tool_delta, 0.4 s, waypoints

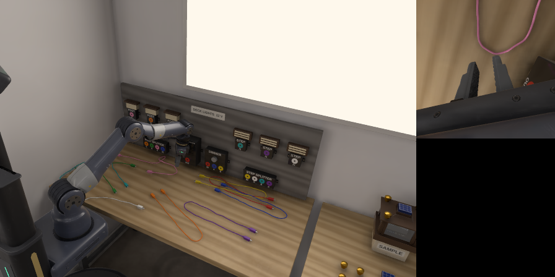R -130 958 1422, -20 98 -2, -13 -1 99, 24. Base. Camera 1037, 2 49 87, 100 -4 0

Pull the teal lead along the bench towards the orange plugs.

R625575526493510526500
